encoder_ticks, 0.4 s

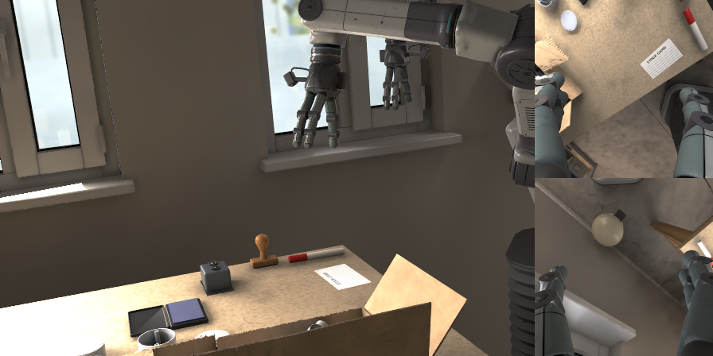R joints 157 15 -88 91 137 -102 -8, 489 31 1147, 0 0 -100, 0 100 0, 126, tips 0 -75 146, 12 74 147, -12 74 147. L joints 31 135 -1 88 -57 96 -93, 495 519 1132, 8 19 -98, 3 -98 -19, 126, tips 0 75 145, 12 -74 147, -12 -74 147. Torso joints 99. Camera -18 1584 1327, 50 -84 -22, -86 -49 -10
3834,2217,1049,3081,3603,889,1956,126,0,-75,146,12,74,147,-12,74,147,2397,3583,2038,3048,1403,3143,994,126,0,75,145,12,-74,147,-12,-74,147,99

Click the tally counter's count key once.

3835,2217,1050,3081,3604,889,1957,126,0,-75,146,12,74,147,-12,74,147,2232,3572,2091,2948,1345,3041,974,126,0,75,145,12,-74,147,-12,-74,147,99
